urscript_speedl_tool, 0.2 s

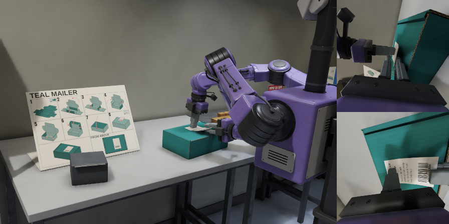R 141 452 1443, -8 99 10, 65 13 -75, 0. L 201 440 1377, -64 17 74, 11 98 -13, 14. Base. Camera 1347, 1 26 96, 100 -5 0

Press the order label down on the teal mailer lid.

speedl(in_tool([0.000, 0.000, 0.000, 0.00, 0.00, 0.00]), a=5) # right
rq_move(255) # right
speedl(in_tool([-0.005, 0.003, -0.102, 0.00, 0.00, 0.00]), a=5) # left
rq_move(217) # left
set_base([0.000, 0.000, 0.00])
